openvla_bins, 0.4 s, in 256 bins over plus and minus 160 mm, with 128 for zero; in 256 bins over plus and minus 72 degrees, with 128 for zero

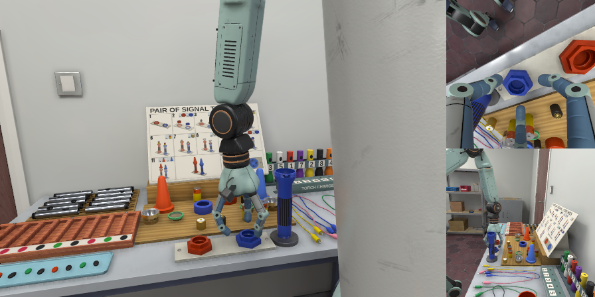R 49 181 626, 12 97 21, -68 -8 73, 65, tips 0 -41 147, 35 20 147, -36 21 147. Base. Camera 351, -3 -98 -19

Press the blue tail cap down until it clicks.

128 127 128 128 128 128 102 128 132 128 125 126 128 131 126 128 128 128 128
